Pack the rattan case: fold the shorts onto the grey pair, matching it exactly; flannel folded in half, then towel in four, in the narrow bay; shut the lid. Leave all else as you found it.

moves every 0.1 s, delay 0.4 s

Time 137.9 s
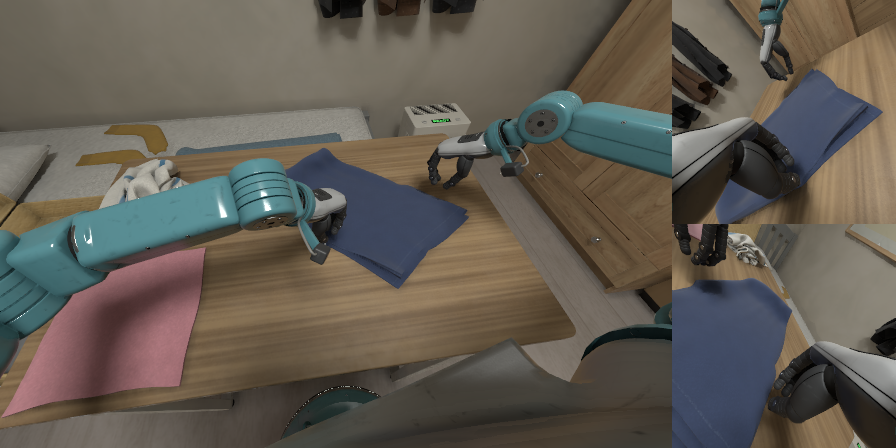C554 R561607354500600500425500567012t515533624i521561626m504560625e623546283 L495607318499600502442501418011t515467624i521440625m504440625e413563271 E480554

R465488505501496499500t500482500i500518500m500518500 L483489498501512501500t500518500i500482500m500482500
R459487506500495500500t500481500i500518500m500518500 L481488497501514501500t500519500i500482500m500482500
R457488506501494500500t500485500i500515500m500514500 L480488497501514502500t500515500i500487500m500486500
R457489505501494499500 L479489497501514502500
R457491505501494499500 L479491496501515501500i500497500
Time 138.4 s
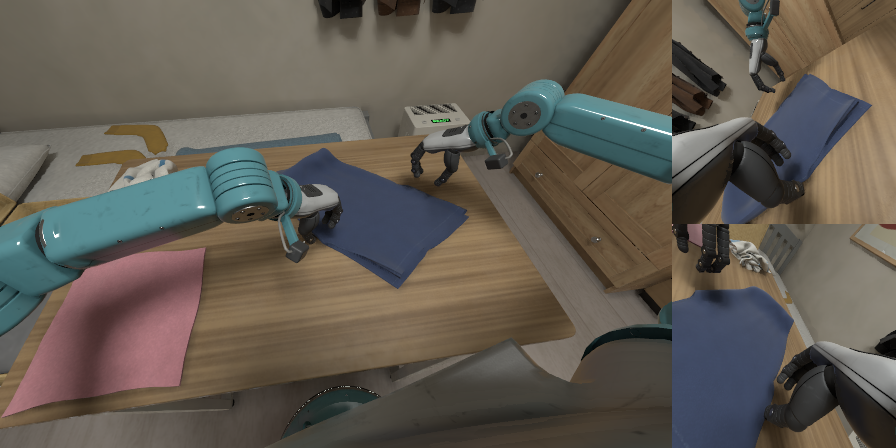C554 R551603355501600501422500563040t515520624i521574625m504575625e620551287 L490603317498600504432501426041t515481625i521424625m504425625e409560269 E480554

R455493505501494500500t500498500 L478493496501515501500t500501500
R455496504501495500500 L478496496502516501500
R456498503501495500500 L478499496502516501500
R456500504501494500500e466505520 L478501496501516501500
R456501504501494500500 L477500495501516501500
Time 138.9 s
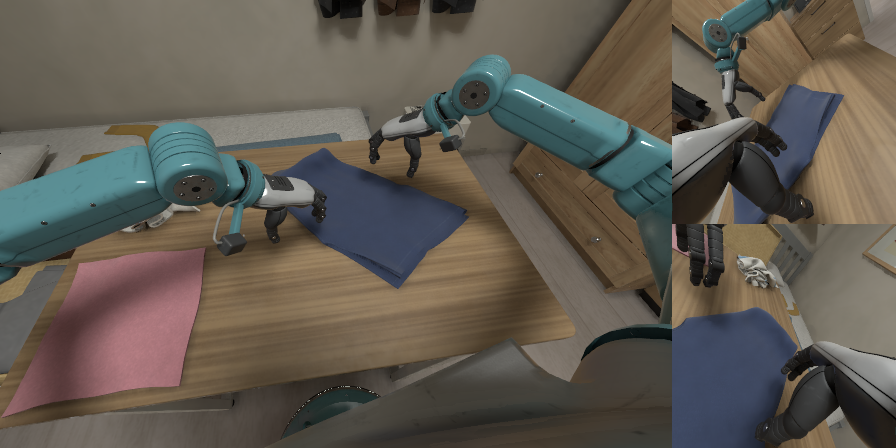C554 R529597358502600502416500554074t515502624i521592625m504591625e606560300 L479597315497600507416501446075t515498625i521409625m504408625e399555265 E480554

R456500503501494500500 L477500495502517501500
R456500502500494500500 L477500495502517500500e489498489
R456500502500494500500 L477501495502517500500
R456500503501494500500 L477500495502517501500
R455500502501494500500 L476500494502517501500
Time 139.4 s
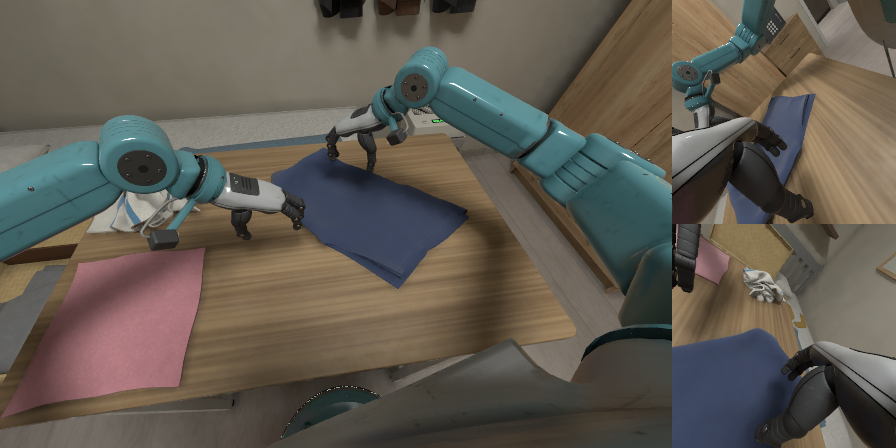C554 R505597360502600504411500546075t515502624i521592625m504591625e588563311 L468596313498599511404501473075t515498625i521408625m504408625e392555258 E480554

R456499502501494500500 L476500494502516500500
R460500501501494500500 L478501495502515500500
R465500500501495500500 L481501496502513501500
R474500500501497501500 L486500496501510501500
R482500500501498501500 L491500497501507501500
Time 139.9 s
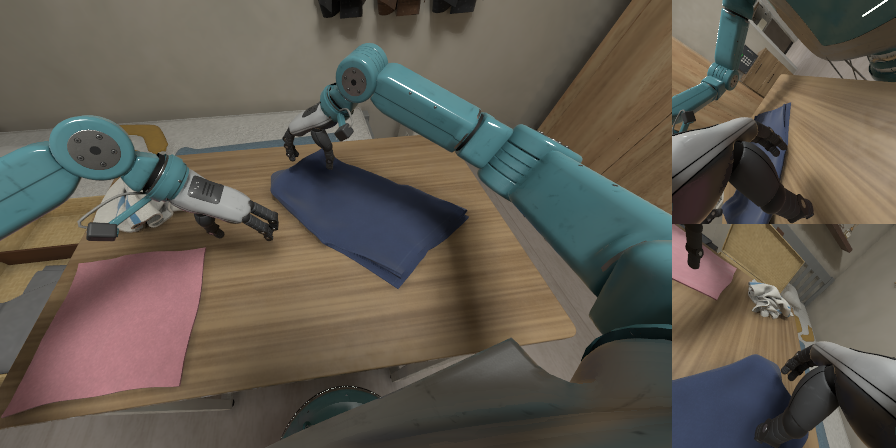C554 R482597361502600504407500536075t515502624i521592625m504591625e567564318 L456596310501599515400501503075t515498625i521408625m504408625e387555253 E480554

R491500501 L495500499
L498500500500501500500
R500500500500500500500 L500500500
hold
R500500500
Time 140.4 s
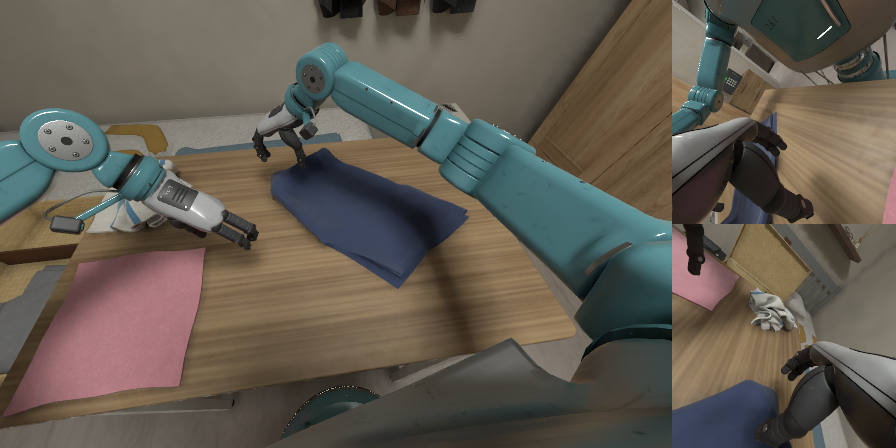C554 R468597362501600505404500529075t515502624i521592625m504591625e552563319 L448597308504598517403500522075t515498625i521408625m504408625e385555251 E480554

B500500496
B500501485
B500503470
B500504455
B500504443
B500505435
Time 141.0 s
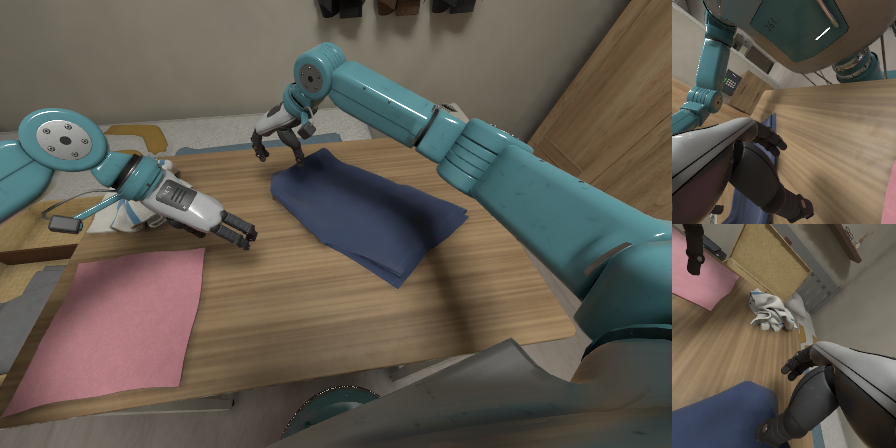C554 R468597362501600505404500529075t515502624i521592625m504591625e551562319 L448597308504598517403500522075t515498625i521408625m504408625e385556250 E480554

B500506431
B500506431
B500505434
B500504442
B500504453
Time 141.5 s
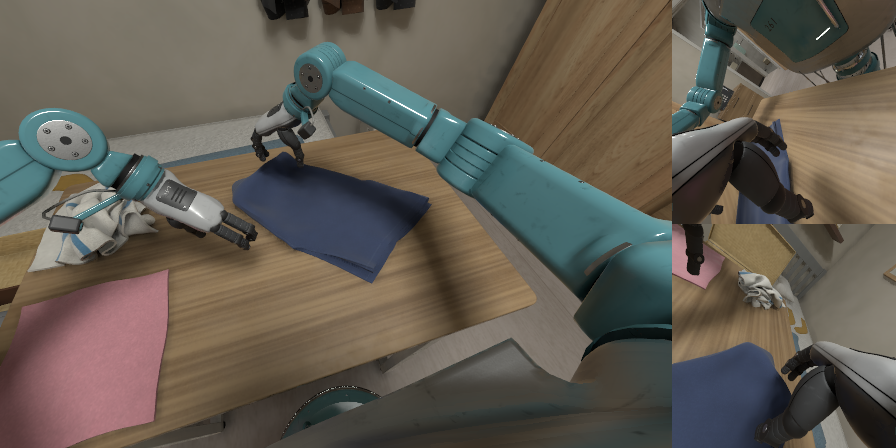C554 R468597362501600505404500529075t515502624i521592625m504591625e551562319 L448597308504598517403500522075t515498625i521408625m504408625e385556250 E480554

B500503466
B500501482
hold
hold
hold
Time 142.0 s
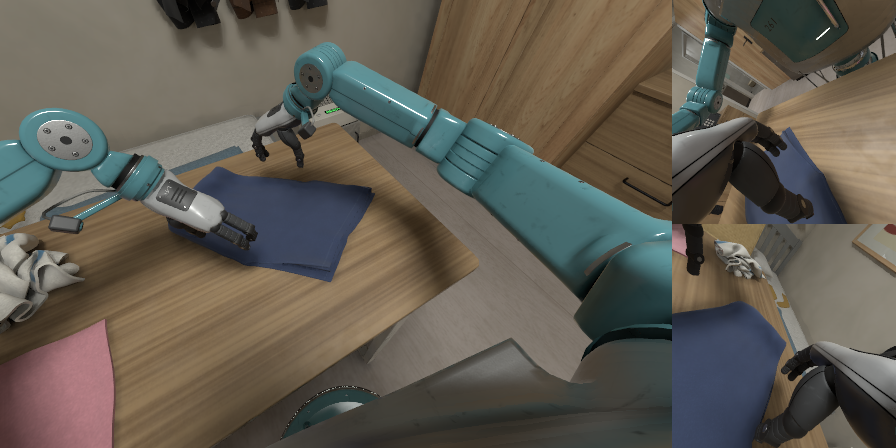C554 R467597362501600505404499529075t515502624i521592625m504591625e551562319 L448597308504598517403500522075t515498625i521408625m504408625e385556250 E480554

hold
hold
E509500
E532500
E559500
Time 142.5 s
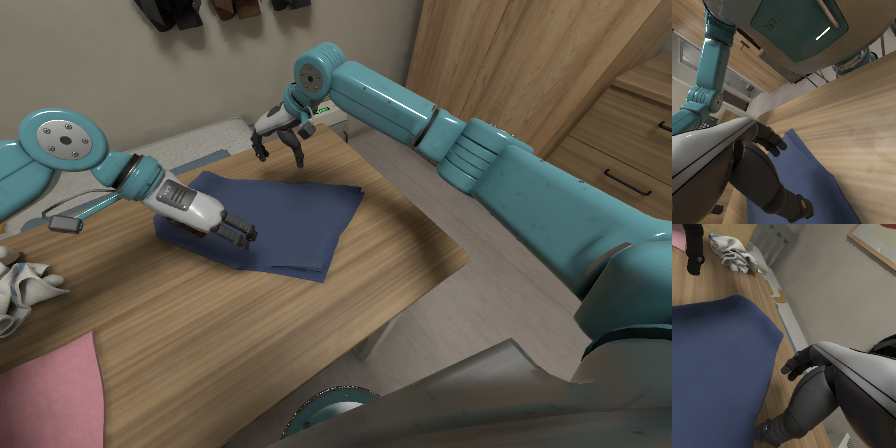C554 R468597362501600505404500529075t515502624i521592625m504591625e551562319 L448597308504598517403500522075t515498625i521408625m504408625e385556250 E480554

E575500
E568500
E544500
hold
hold
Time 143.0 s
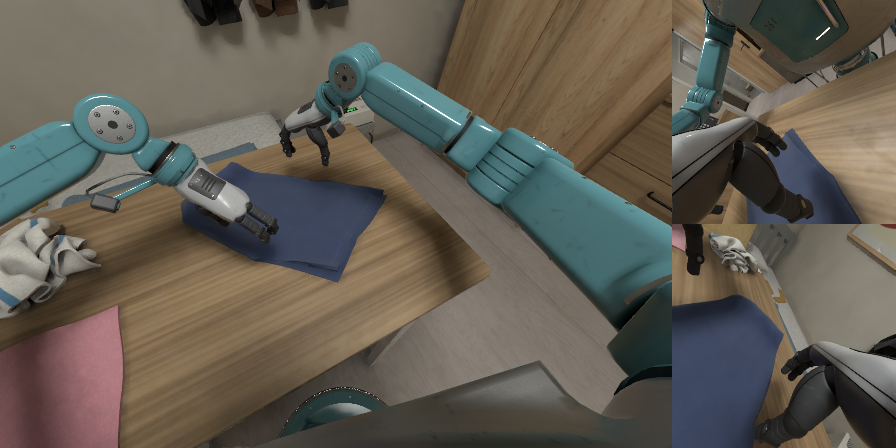C554 R488597365502600505410500543075t515502624i521592625m504591625e564562310 L461597315506598516407500537075t515498625i521408625m504408625e389556267 E489554

hold
hold
hold
hold
R498503500 L500503503500501500500
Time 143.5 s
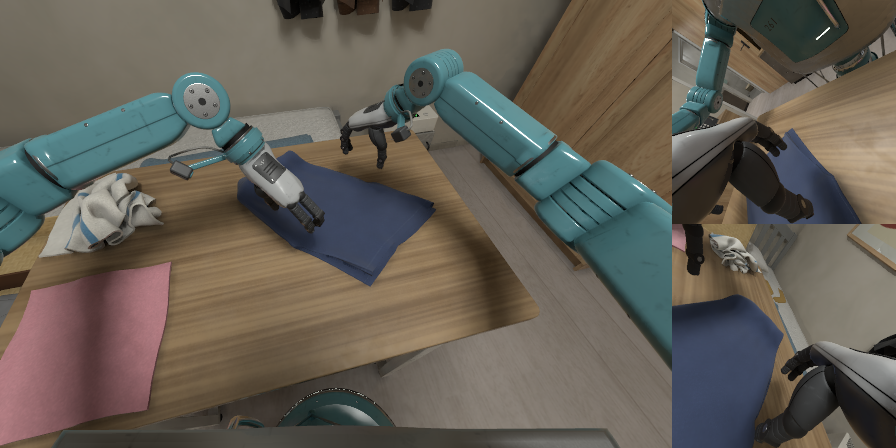C554 R515597365503600504420500560075t515502624i521592625m504591625e578562296 L478597321510598515416500554075t515498625i521408625m504408625e399556288 E500554

R495506500500501501500 L500506507499502500500
R492511499499502501500 L500510511498503501500
R490514499499502501500 L501514514497504502500
R490518499499502501500 L501518516497505502500
R490522499499503502500 L500521515497506501500
R492525500498504502500 L500524512497507501500
R494527500498504502500 L500526508497507502500
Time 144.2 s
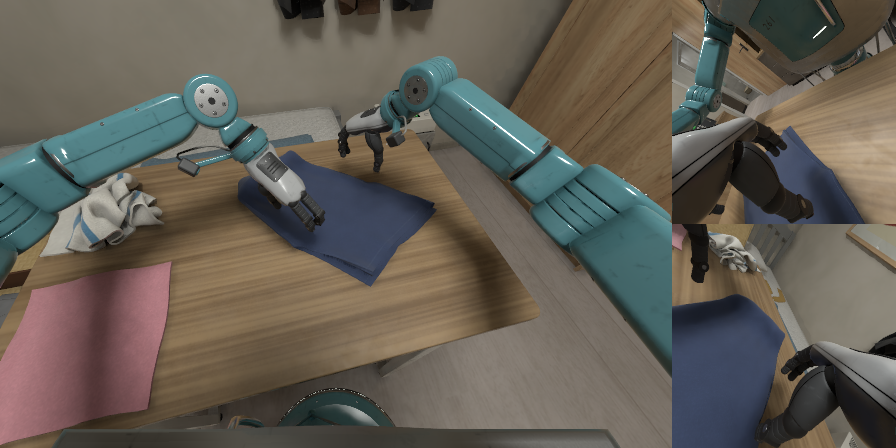C554 R513600364502600504421499561075t515502624i521592625m504591625e577564295 L478600324509599512418500557075t515498625i521408625m504408625e401557290 E500554

R497524500 L501525505
R499522500 L500522502
R500516500 L500517500500500500500
R500512500 L500512500
R500506500
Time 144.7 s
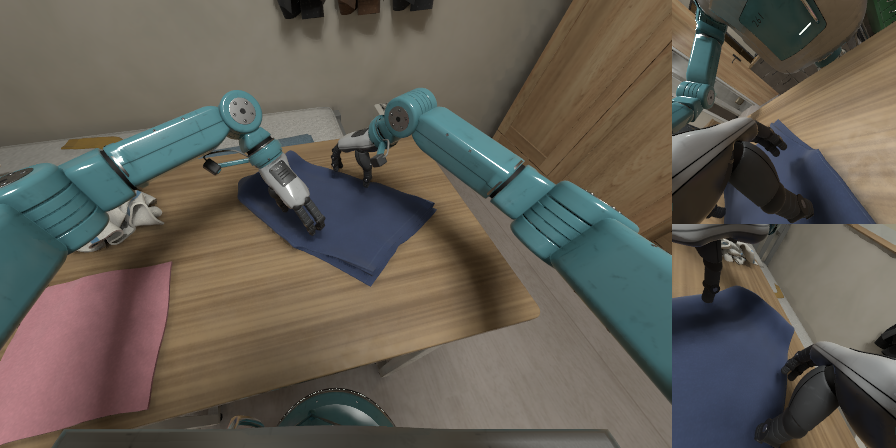C554 R508612364499600501425499566075t515502624i521592625m504591625e573569294 L478612330508600505425502566075t515498625i521408625m504408625e412561293 E500554

L500502500
hold
hold
hold
R500501500
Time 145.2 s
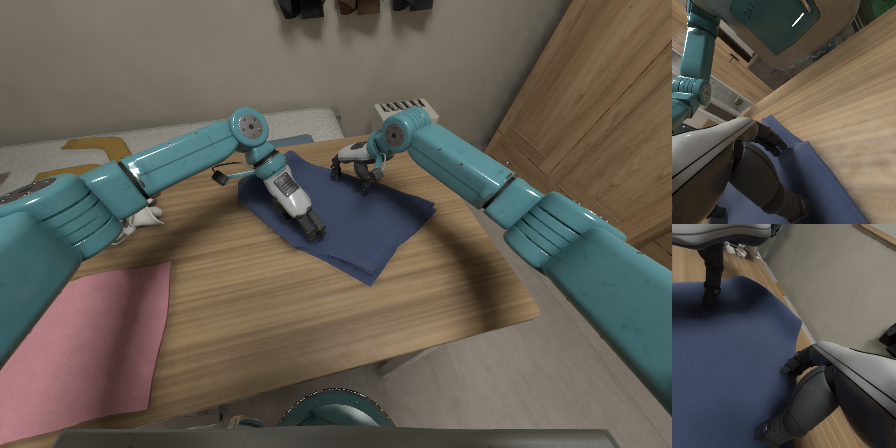C554 R508618364499600501425499566075t515502624i521592625m504591625e572572293 L478618330508600505425502566075t515498625i521408625m504408625e415564293 E500554

R500502500 L500502500
R500504500 L500504500
R500504500 L500505500
R500504500 L501504500
R500504500 L501504500
R500505500 L501504501
R500505500 L500504501
R500505500m500501500 L500504500
